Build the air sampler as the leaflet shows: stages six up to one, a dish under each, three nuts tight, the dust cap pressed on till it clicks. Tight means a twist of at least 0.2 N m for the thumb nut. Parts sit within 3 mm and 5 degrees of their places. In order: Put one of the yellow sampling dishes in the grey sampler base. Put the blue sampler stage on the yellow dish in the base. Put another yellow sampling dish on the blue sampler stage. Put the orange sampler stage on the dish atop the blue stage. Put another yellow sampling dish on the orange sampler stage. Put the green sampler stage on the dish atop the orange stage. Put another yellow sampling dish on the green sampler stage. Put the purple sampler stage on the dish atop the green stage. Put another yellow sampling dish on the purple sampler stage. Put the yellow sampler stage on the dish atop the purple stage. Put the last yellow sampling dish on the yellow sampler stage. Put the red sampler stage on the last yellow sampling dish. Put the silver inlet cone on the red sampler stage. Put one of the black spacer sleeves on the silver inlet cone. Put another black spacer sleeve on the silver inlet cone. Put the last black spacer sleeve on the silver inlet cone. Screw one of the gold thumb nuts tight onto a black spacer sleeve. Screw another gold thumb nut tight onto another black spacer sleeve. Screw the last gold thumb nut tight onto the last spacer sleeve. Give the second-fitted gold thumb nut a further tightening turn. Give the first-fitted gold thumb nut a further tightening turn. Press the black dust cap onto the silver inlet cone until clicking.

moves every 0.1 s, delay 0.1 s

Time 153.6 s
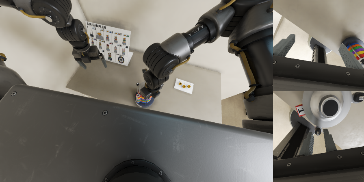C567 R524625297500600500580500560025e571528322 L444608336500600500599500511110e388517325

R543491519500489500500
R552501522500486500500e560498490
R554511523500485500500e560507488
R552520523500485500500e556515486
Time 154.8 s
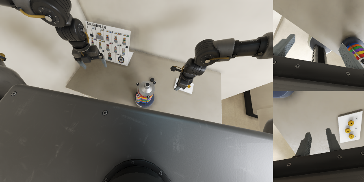C567 R575641321500600500539500592036e625539306 L444607336500600500599500511110e388517325

R548526521501484500500e519512485
R546528521501484500500e518522484
R547530520500485500500e514526487
R546530520500485500500
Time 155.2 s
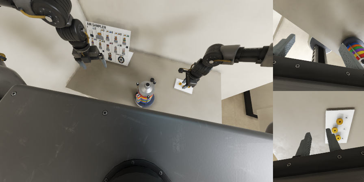C567 R596653330500600499516501599036e633545300 L444608336500600500599500511110e388517325

R546529521501485500500e506523492
R544527520501486500500e503522494
R538523517501488500500
R532518515501490500500
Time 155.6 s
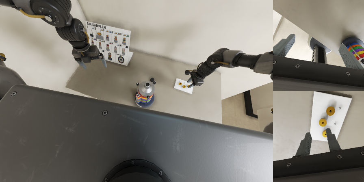C567 R614664338500600499497501600036e635554297 L444607336500600500599500511110e388517325

R522513510501493499500
hold
R502501501500499500500
hold
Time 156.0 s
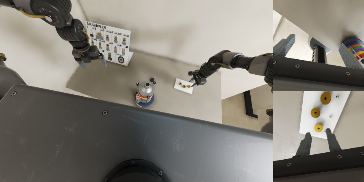C567 R621669342500600500489500599036e634558297 L444608336500600500599500511110e388517325

hold
R501508500
R502516500
R502522499
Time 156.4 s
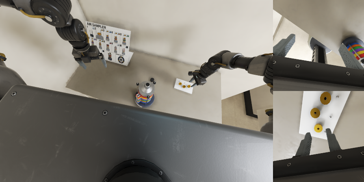C567 R622670342500600500489500599036e634558298 L444608336500600500599500511110e388517325

R501522500
R500519500
R500515499
R500508500
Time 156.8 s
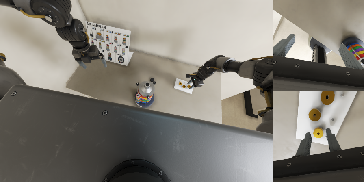C567 R622678342500600499489501599036e631565299 L444608336500600500599500511110e388517325

hold
hold
R500500499500500500463
hold
hold
